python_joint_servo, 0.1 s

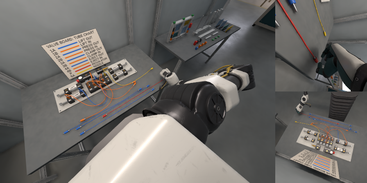R joints -54 67 94 -26 -39 76, 235 -618 27, -9 -61 -78, 99 -15 0, 10, tips 18 29 107, 18 64 108, 7 43 74, -10 40 66, -21 39 60. Torso joints 429. Base. Head -45 60. Camera 38 -54 695, 35 -35 -87, -71 -71 0
arm.servo_j([-0.945, 1.174, 1.642, -0.457, -0.688, 1.328])
arm.gripper.move(0.010)
arm.move_thumb(0.018, 0.029, 0.107)
arm.move_index(0.018, 0.064, 0.108)
arm.move_middle(0.007, 0.043, 0.074)
arm.move_ring(-0.010, 0.040, 0.066)
arm.move_little(-0.021, 0.039, 0.060)
torso.move(0.429)
base.move(0.000, 0.000, 0.000)
head.move(-0.784, 1.047)

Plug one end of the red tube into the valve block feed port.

arm.servo_j([-0.810, 1.022, 1.596, -0.438, -0.655, 1.134])
arm.move_middle(0.007, 0.044, 0.073)
arm.move_little(-0.021, 0.039, 0.059)
